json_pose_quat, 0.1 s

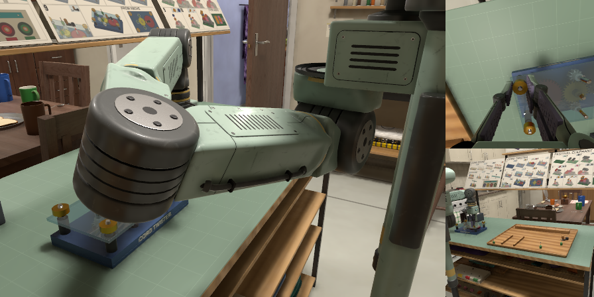R 516 33 80, 0 0 -100, 18 98 0, 26. Base. Camera 127 559 384, 44 -82 -36, -88 -47 0
{"arm": {"position": [0.516, 0.033, 0.080], "rotation": [0.002, 0.088, 0.996, 0.000], "gripper": 0.026}, "base": [0.000, 0.000, 0.000]}

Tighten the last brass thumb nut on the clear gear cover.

{"arm": {"position": [0.515, 0.033, 0.081], "rotation": [-0.002, 0.326, 0.945, 0.001], "gripper": 0.022}}
